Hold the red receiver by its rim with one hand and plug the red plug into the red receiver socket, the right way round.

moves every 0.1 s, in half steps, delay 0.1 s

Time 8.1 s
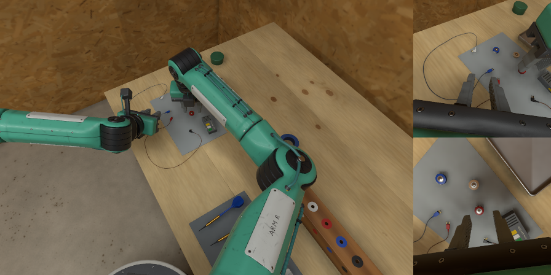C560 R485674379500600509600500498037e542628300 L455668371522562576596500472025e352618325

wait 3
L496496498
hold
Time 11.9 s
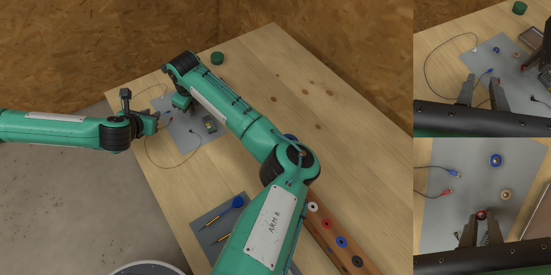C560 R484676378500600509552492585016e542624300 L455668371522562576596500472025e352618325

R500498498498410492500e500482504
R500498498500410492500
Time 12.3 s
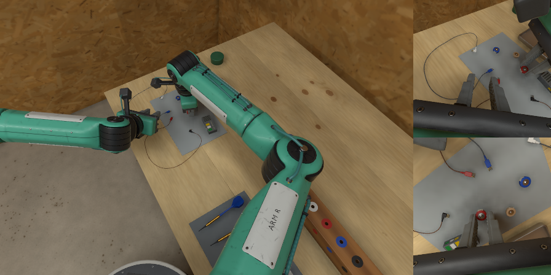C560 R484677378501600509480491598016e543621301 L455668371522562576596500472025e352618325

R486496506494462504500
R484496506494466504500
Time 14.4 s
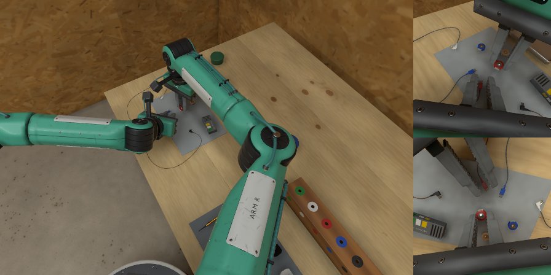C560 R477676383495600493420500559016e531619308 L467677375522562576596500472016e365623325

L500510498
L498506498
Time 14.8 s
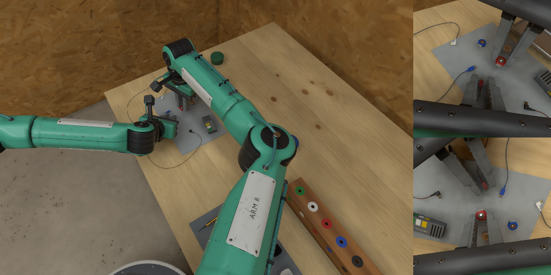C560 R477676383495600493420500559016e531619308 L467680375522562576596500472016e365625324

hold
hold
L498498498500500500485
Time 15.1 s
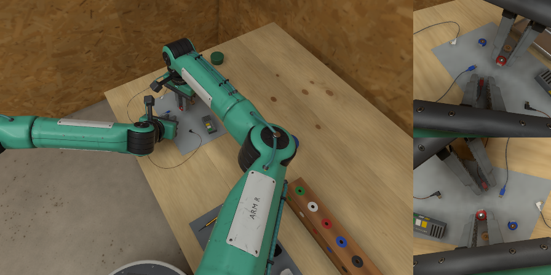C560 R477676383495600493420500559016e531619308 L467680375522562576596500472016e365625324

hold
hold
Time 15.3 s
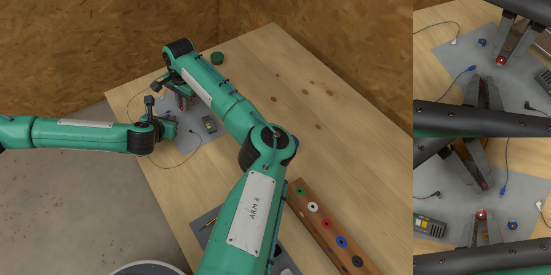C560 R477676383495600493420500559016e531619308 L467680375522562576596500472012e365625324

hold
L500494498
L502486498500502498500
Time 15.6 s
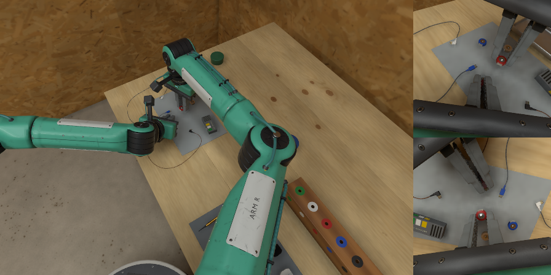C560 R477676383495600493420500559016e531619308 L467680375522562576596500472006e365625324

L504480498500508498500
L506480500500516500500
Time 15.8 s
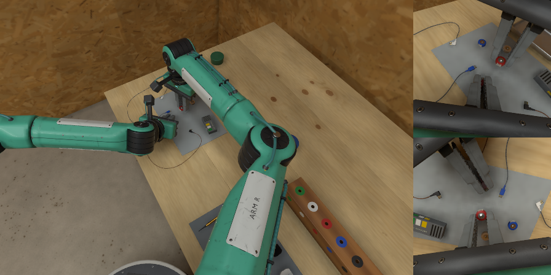C560 R477676383495600493420500559016e531619308 L467679375522562575596500472006e365625324

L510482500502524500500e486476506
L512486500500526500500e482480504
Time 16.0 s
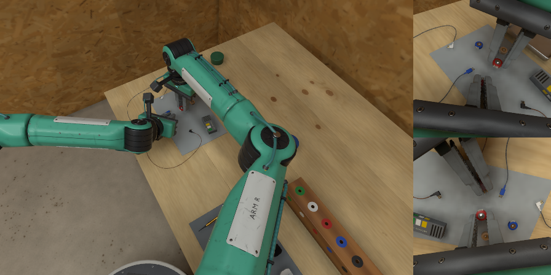C560 R477676383495600493420500559016e531619308 L468678375525562575595500468006e363623325

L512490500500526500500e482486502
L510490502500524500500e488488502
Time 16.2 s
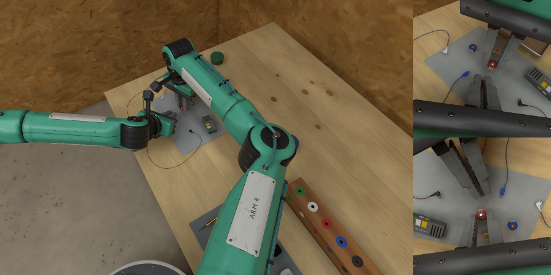C560 R477676383495600493420500559016e531619308 L470676375533562571590500457007e362621325

L508492502500520500500e490488502
Re494494504 L508496502500516500500e494490502
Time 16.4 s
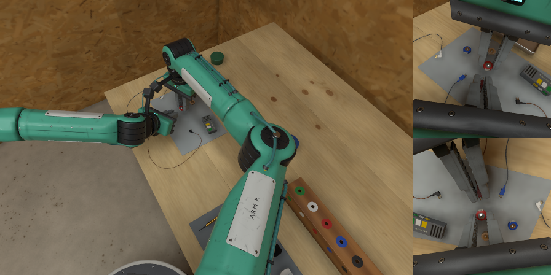C560 R477676383495600493420500559016e531619308 L471675375538562569587500451007e360619325

L506498502500512500500
L504496500500510500500
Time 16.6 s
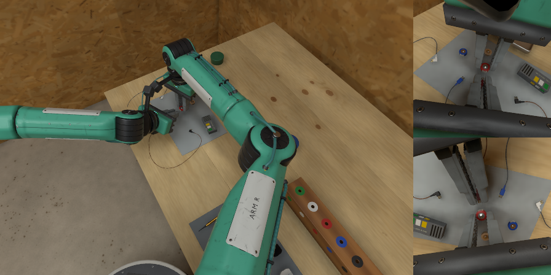C560 R477676383495600493420500559016e531619308 L472675376544562565583500444006e359618326

hold
hold
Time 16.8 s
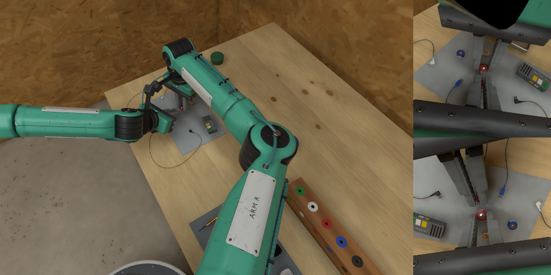C560 R477676383495600493420500559016e531618308 L473675376546562564581500441006e359617326

hold
L500498502500502500500
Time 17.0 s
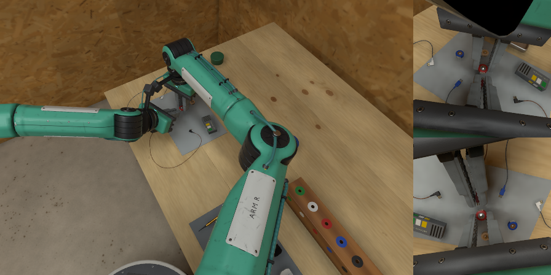C560 R477676383495600493420500559016e531618308 L473675376547562563580500441006e358617326

L502496504498502502500
L504496504
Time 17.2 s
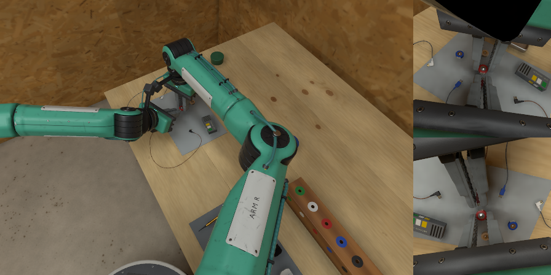C560 R477676383495600493420500559016e531618308 L473675377547562563580500440006e358617326

L504496502498500502500
L502496502
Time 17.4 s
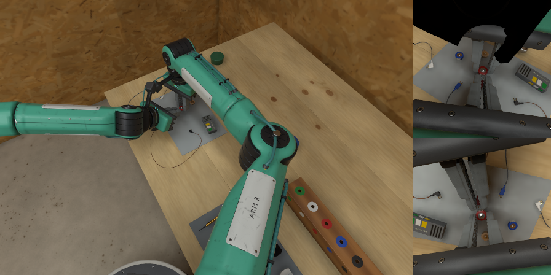C560 R477676383495600493420500559016e531618308 L473674377547563562580500440006e359616326

L502496502
L502496502
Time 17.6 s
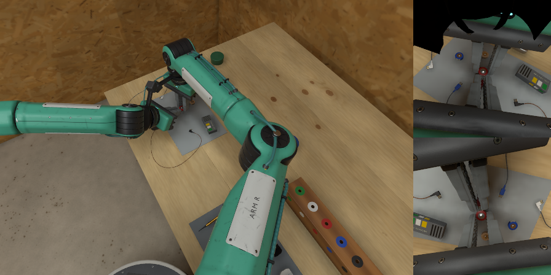C560 R477676383495600493420500559016e531618308 L473674378546564562580500440006e360616326

L502498502
L504498504
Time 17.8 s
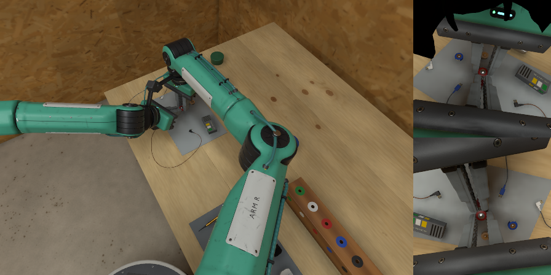C560 R477676383495600493420500559016e531618308 L474674378546564562580500440006e360615326

L506498508500500498500
L508496510
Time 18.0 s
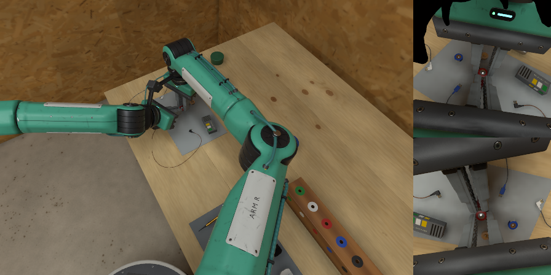C560 R477676383495600494420500560016e531618308 L474674378546564562580500440006e361615326

L508496512
L508496512
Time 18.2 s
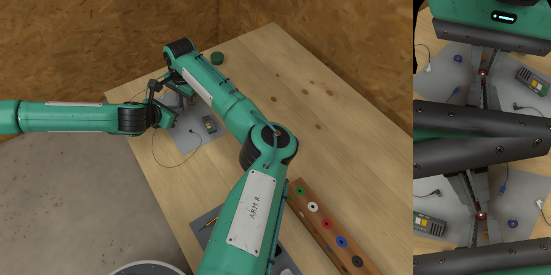C560 R477676383495600494420500560016e531618308 L475674379547564561580500440006e361615326

L506498512
hold
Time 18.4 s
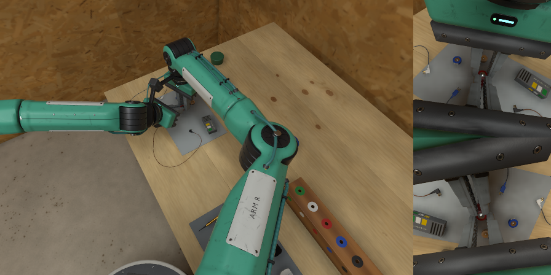C560 R478676383496600494420500560016e531618308 L475674380547564561580500440006e362615326

hold
L498496502
L496496498
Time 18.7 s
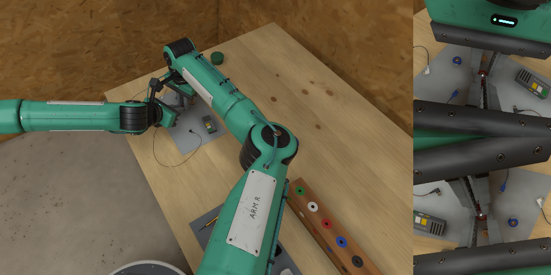C560 R478676384496600495420500560016e531618308 L476674380547564561580500440006e362615326

L494498494
L494498494
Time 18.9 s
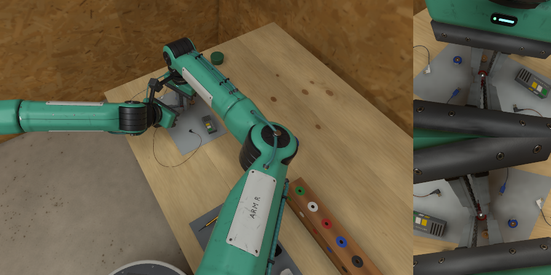C560 R477676383495600494420500560016e531618308 L475674379547564561580500440006e362616326

L496498494
hold
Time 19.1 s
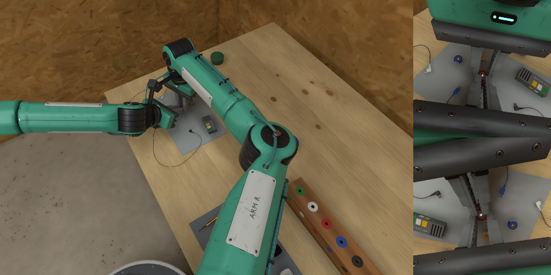C560 R477676383495600493420500559016e531618308 L475674379547563562580500440006e361616326

hold
L498498498500500500510
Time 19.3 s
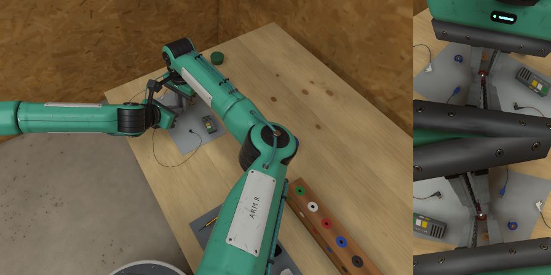C560 R477676383495600493420500559016e531618308 L474674379547563562580500440006e361616326

hold
L498496496
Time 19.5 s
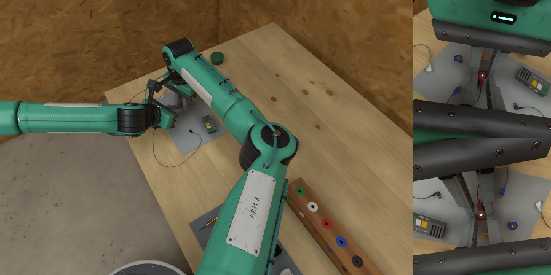C560 R477676383495600493420500559016e531618308 L474674379547563562580500440016e361616326

R500500498 L494486492e498486502
R500504498 L490476486500500500512
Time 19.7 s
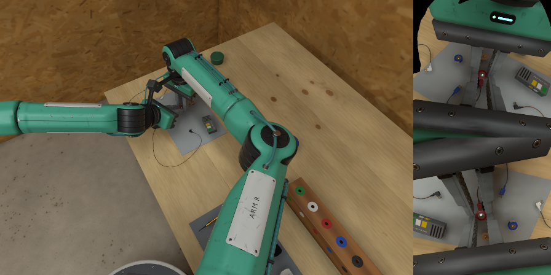C560 R477676383495600493420500559016e531618308 L474674379547563562580500440016e361616326

R498510498 L482462476
R498514498 L476456466500500500511
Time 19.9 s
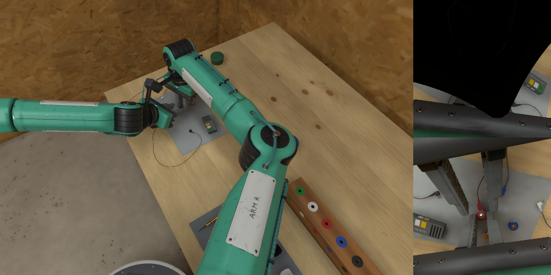C560 R477677383495600493420500559016e531618308 L473671377547563562580500440028e359614326

R498514498 L472450464
R498514496 L474450464500500500506e472466500
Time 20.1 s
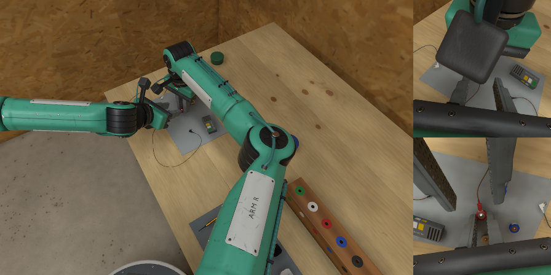C560 R477679383495600493420500559016e530619308 L470666373547563562580500440039e356612326

R500510496 L478456470e478468500
R500506498 L484470478e482484498
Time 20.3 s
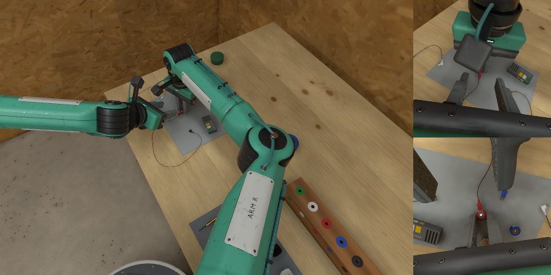C560 R476680383495600493420500559016e530620307 L468661370547563562580500440045e352608326

L492484488
hold
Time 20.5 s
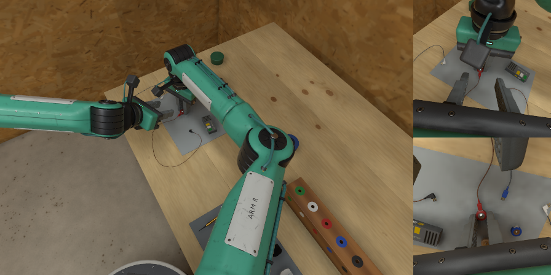C560 R477681383495600493420500559016e530621307 L466658368547563562580500440045e350606326

hold
hold
R500498498500500500510
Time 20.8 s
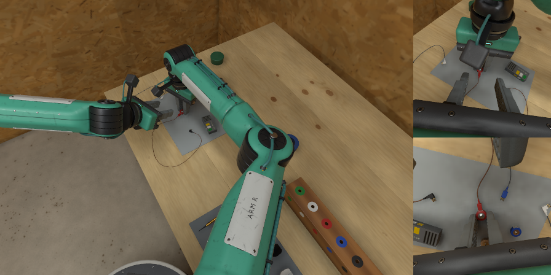C560 R476681383495600493420500559016e530620307 L466658368547563562580500440045e350606326

hold
hold
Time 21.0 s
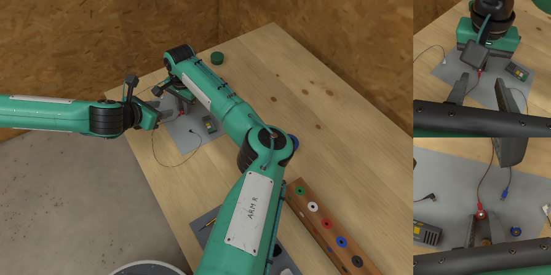C560 R477681383495600493420500559026e530620307 L466658368547563562580500440045e350606326

hold
R500496496
R500486496
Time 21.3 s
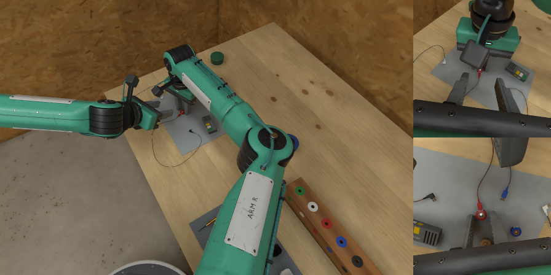C560 R476681383495600493420500559026e530620307 L466658368547563562580500440045e350606326

R500470498500500500507
R502452498
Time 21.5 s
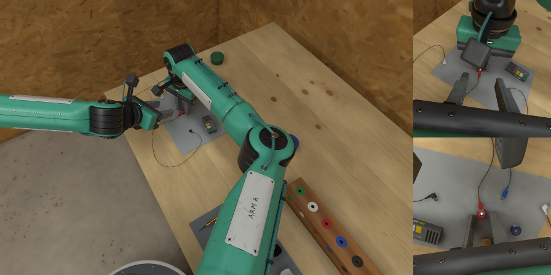C560 R477679383495600493420500559026e530620307 L466658368547563562580500440045e350606326

R506440496500500500516
R512432494
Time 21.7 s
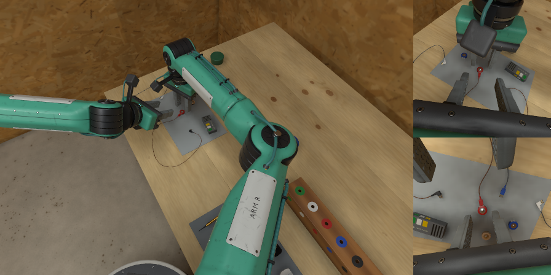C560 R477674382495600493420500559043e531618308 L466658368547563562580500440045e350606326

R514434494500500500506
R512444494
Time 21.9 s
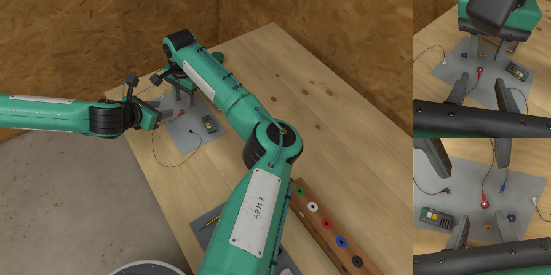C560 R479667382495600493420500559050e533615307 L466658368547563562580500440045e350606326

R508460496
R504476496
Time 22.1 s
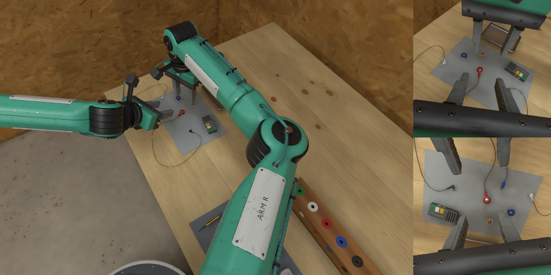C560 R480662382495600493420500559050e534613307 L466658368547563562580500440045e350606326

hold
hold
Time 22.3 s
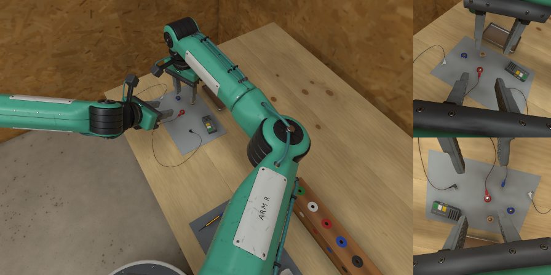C560 R480660382495600493420500559050e535611307 L466658368547563562580500440045e350606326

hold
hold
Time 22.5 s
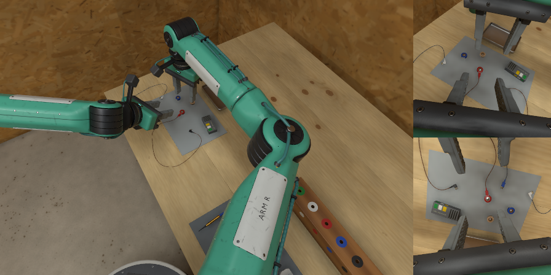C560 R480660382495600493420500559050e535611307 L466658368547563562580500440045e350606326

hold
hold
